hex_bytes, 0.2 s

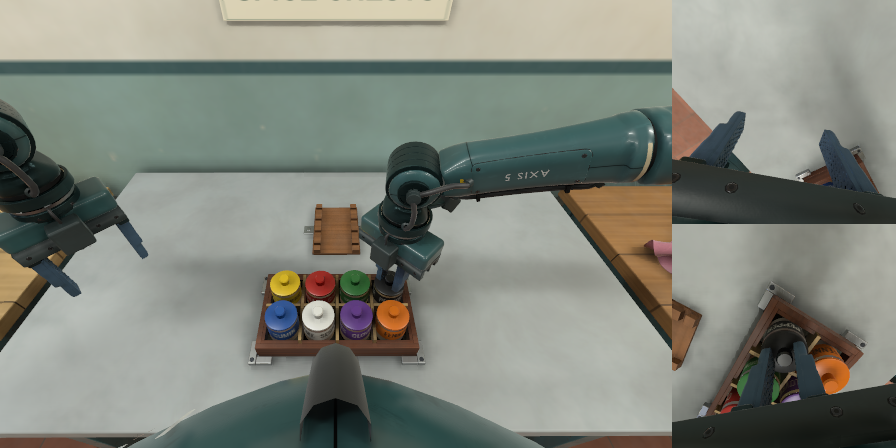R 90 423 286, 0 100 0, 70 0 -71, 22. L -325 352 257, 1 100 0, 71 0 71, 80. Base. Head 0 46. Camera 501, 0 72 70, 100 0 0

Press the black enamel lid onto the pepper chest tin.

800800800800800800B51800800800800800800458800800800800800
